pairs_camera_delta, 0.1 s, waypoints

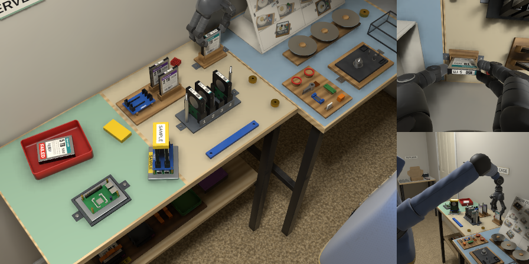R 42 -307 1585, 0 61 79, -77 51 -39, 60, tips 0 -42 171, 15 40 172, -15 42 173. Camera 1170, 0 -61 -79

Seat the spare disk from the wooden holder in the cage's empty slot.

position x=+0 y=+0 z=+1 rotation rx=+0.0 ry=+0.0 rz=+0.1 grip=-16 thumb thumb_x=+0 thumb_y=+6 thumb_z=-2 index index_x=+0 index_y=-4 index_z=-2 middle middle_x=+0 middle_y=-6 middle_z=-2
